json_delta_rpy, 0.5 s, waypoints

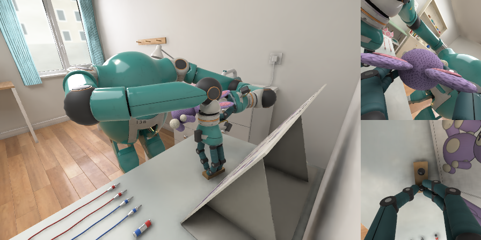R 562 -24 30, 7 -2 -100, 99 -10 7, 7, tips 0 -12 146, 12 11 147, -12 12 147. L 442 85 176, -45 -89 0, -71 35 61, 81, tips 0 49 146, 12 -49 147, -12 -48 146. Base. Camera 855 -341 380, -74 54 -40, 61 79 -5

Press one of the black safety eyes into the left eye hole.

{"right": {"position": {"x": 0.0, "y": -0.1, "z": 1.1}, "grip": 0.00, "thumb": {"thumb_x": 0.0, "thumb_y": 5.6, "thumb_z": -1.9}, "index": {"index_x": 0.0, "index_y": -2.9, "index_z": -0.8}, "middle": {"middle_x": 0.0, "middle_y": -5.2, "middle_z": -1.9}}, "left": {"position": {"x": 0.0, "y": 0.0, "z": 0.2}, "rotation": {"roll": -0.1, "pitch": 0.1, "yaw": 0.0}, "grip": 0.52, "thumb": {"thumb_x": 0.0, "thumb_y": -27.2, "thumb_z": -3.7}, "index": {"index_x": 0.0, "index_y": 22.7, "index_z": -2.1}, "middle": {"middle_x": 0.0, "middle_y": 21.8, "middle_z": -2.0}}}
